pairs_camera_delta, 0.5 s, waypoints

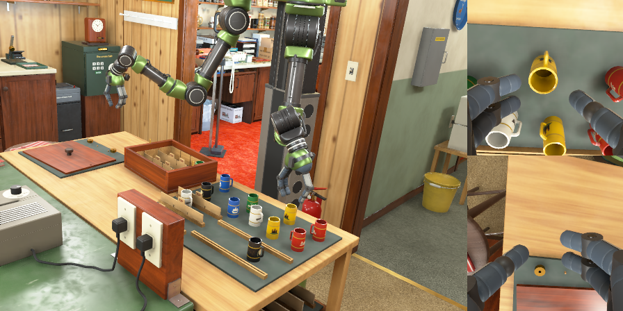R -540 -236 2028, -8 94 33, 88 23 -43, 30, tips 0 -24 146, 12 23 147, -12 23 147. L 188 123 1396, -9 94 34, 69 30 -66, 45, tips 0 32 146, 12 -31 147, -12 -31 147. Base. Camera 675, 9 -94 -34

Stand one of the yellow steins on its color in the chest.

R: position x=+0 y=+0 z=+0 grip=+1 thumb thumb_x=+0 thumb_y=+0 thumb_z=+0 index index_x=+0 index_y=+0 index_z=+0 middle middle_x=+0 middle_y=+0 middle_z=+0 | L: position x=-2 y=+31 z=+12 grip=-1 thumb thumb_x=+0 thumb_y=+0 thumb_z=+0 index index_x=+0 index_y=+0 index_z=+0 middle middle_x=+0 middle_y=+0 middle_z=+0 | base forward=+0 left=+0 turn_left=+0.0
